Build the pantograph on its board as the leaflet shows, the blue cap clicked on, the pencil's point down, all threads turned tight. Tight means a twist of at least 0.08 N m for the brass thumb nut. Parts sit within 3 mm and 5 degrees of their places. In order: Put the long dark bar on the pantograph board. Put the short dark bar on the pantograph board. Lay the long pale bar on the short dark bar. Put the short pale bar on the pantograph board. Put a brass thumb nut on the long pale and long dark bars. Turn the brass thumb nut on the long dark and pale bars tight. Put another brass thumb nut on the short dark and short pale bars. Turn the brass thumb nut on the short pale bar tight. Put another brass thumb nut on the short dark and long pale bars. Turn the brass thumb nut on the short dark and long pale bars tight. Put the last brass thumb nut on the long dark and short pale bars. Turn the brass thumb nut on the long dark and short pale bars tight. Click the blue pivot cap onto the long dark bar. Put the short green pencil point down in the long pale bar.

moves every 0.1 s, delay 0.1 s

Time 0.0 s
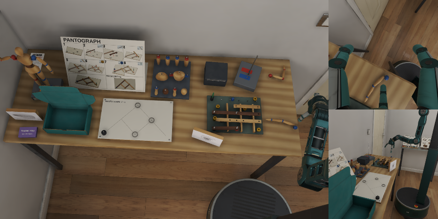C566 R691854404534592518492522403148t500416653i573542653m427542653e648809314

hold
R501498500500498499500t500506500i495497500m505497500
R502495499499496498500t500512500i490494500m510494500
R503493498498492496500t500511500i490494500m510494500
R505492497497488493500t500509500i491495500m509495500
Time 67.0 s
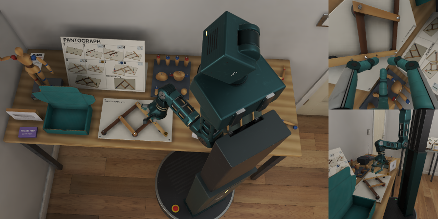C566 R487864411455583532480456587025t500479653i518510652m482510652e552808357

R538501515512471496500
R543502512510472495500
R546502509508474495500
R553501506506477494500
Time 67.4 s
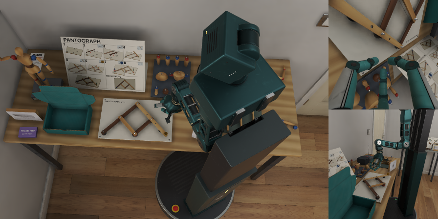C566 R502864416446580525447445564026t500478653i518511652m482510652e550808353

R560500502505479492500
R565500498502483490500
R568501496500487488500
R569501495498493486500
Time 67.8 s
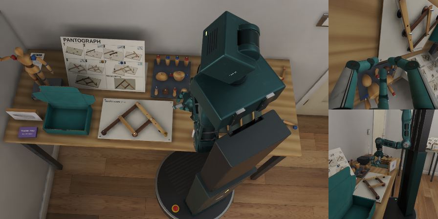C566 R526864417447584513426447541026t500478653i518511652m482510652e545808351

R568501495497497484500
R566501498496500481500
R561502503496501479500
R553505510496500478500
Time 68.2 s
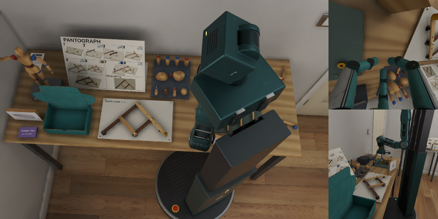C566 R554864414465593506414465537026t500478653i518511652m482510652e541808354

R543508516497498478500
R529512520498496481500
R517515520499494485500
R508515514499496491500
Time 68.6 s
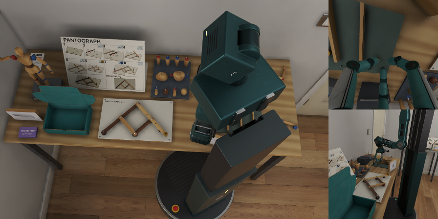C566 R572868419492600501407492536026t500478653i518511652m482510652e543809361

R503513506
R500508501
hold
R500501500
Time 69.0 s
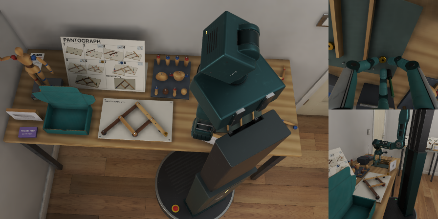C566 R575873423500600500405500533026t500478653i518511652m482510652e544809364

hold
hold
hold
hold
R501503500
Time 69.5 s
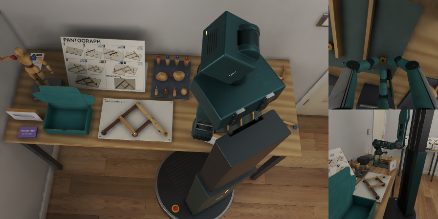C566 R575873423500600500406500533026t500478653i518511652m482510652e544809364

R501507500
R501511500
R501512500500500499500
R501510501
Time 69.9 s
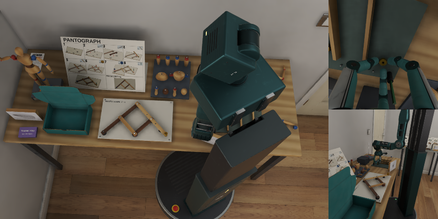C566 R575876423500600500406500533026t500478653i518511652m482510652e544809365

R500507500
hold
R500501500
hold
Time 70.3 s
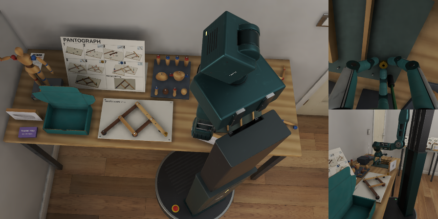C566 R575879423500600500405500533026t500478653i518511652m482510652e544809365

hold
Rt500506500i496498500m504498500
hold
Rt500506500i496498500m504498500
Rt500506500i496498500m504497500
Rt500502499i499499499m501499499
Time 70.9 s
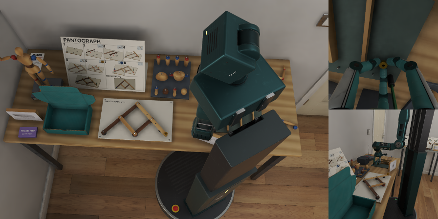C566 R575879423500600500405500533018t500483653i516509653m485509653e544809365

Rt500505497i494497497m506497497
Rt500507496i491495495m509495495
hold
hold
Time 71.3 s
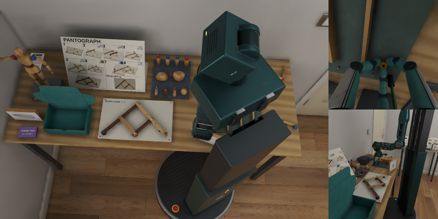C566 R575879423500600500405500533016t500485653i515509652m486508652e544809365

hold
R500493500
R499485499500499500500
R496477493499497498500
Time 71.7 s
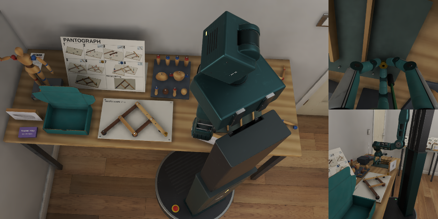C566 R575877423500600500405500533016t500485653i515508652m486508652e544809365

R490474487497493496500
R477476483496488493500
R462481484498484491500
R448487492502480492500
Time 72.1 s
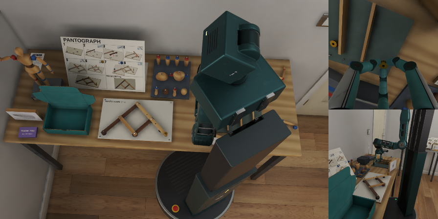C566 R569867418508600497403508521016t500485653i515508652m486508652e544809358

R438491502505477495500
R434494509508474498500
R433496512510472501500
R433498512511470503500
